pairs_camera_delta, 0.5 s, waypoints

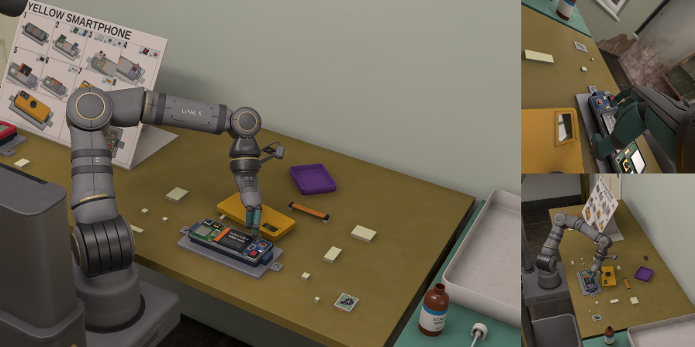R -15 112 1597, 0 86 52, 7 51 -86, 38, tips 13 5 96, 13 74 96, 6 37 62. Base. Camera 991, 6 -85 -53

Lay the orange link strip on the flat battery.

position x=+52 y=-16 z=+27 rotation rx=+1.0 ry=-39.4 rz=-23.1 grip=-1 thumb thumb_x=+0 thumb_y=+0 thumb_z=+0 index index_x=+0 index_y=-1 index_z=+0 middle middle_x=+0 middle_y=+0 middle_z=+0 | base forward=+0 left=-1 turn_left=+0.0
